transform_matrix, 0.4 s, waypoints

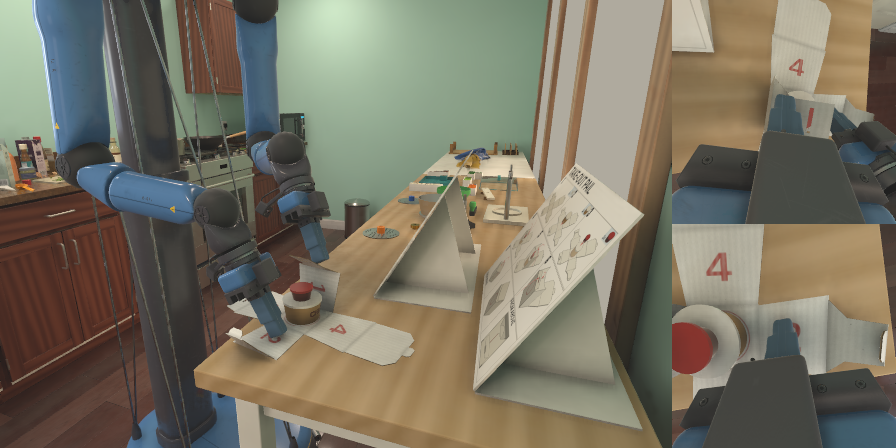R 439 -158 18, 46 7 -88, 16 -99 0, 0. L 440 -30 109, 50 -21 -84, 0 -97 24, 0. Base. Camera 870 -608 376, -54 80 -27, 83 56 -2
right matrix: 0.871 0.163 0.463 0.439 0.146 -0.987 0.073 -0.158 0.469 0.004 -0.883 0.018; gripper: 0.000
left matrix: 0.867 -0.002 0.498 0.440 0.117 -0.971 -0.207 -0.030 0.484 0.238 -0.842 0.109; gripper: 0.000
base: 0.000 0.000 0.000

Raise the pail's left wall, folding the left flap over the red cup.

right matrix: 0.873 0.164 0.459 0.438 0.146 -0.986 0.075 -0.158 0.465 0.002 -0.885 0.016
left matrix: 0.868 -0.002 0.497 0.441 0.118 -0.971 -0.209 -0.046 0.483 0.240 -0.842 0.100; gripper: 0.004
